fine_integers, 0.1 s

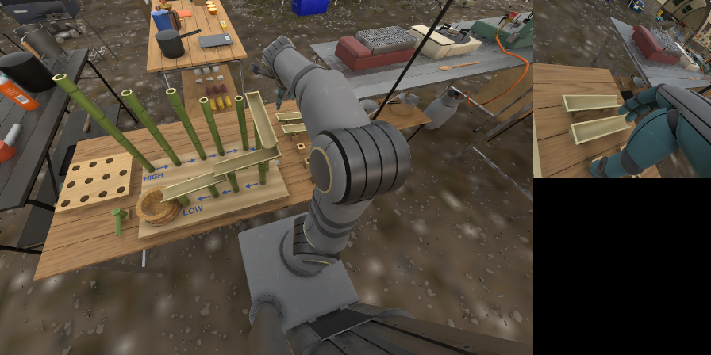R 500 -80 270, 12 8 -99, 58 -81 1, 63, tips 13 2 104, 18 77 106, 3 77 105. Base. Head -17 59. Camera 4 138 653, 50 -15 -85, -29 -96 0
49968,-7980,27033,-29482,-9488,-2089,6293,1272,171,10442,1789,7707,10563,303,7741,10534,0,0,0,-2987,10261

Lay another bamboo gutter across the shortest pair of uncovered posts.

51371,-11286,24023,-28271,-12346,-2015,6311,1279,100,10439,1785,7728,10561,306,7762,10535,-8,-5,0,-2964,10266
